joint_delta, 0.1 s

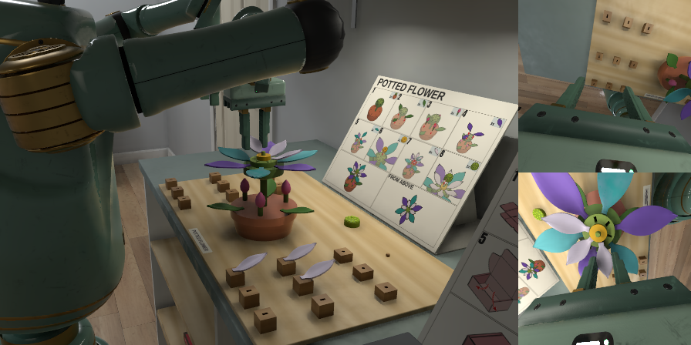R joints 111 6 -94 95 132 -102 28, 428 50 178, 1 4 -100, -100 -3 -1, 26. L joints 112 64 -84 123 149 -127 -74, 403 281 230, 1 1 -100, 1 -100 -1, 70. Torso joints 278. Base. Camera 97 -823 434, 34 88 -32, 93 -36 -1

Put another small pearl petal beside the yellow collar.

R493503501500494504496491 B500500500
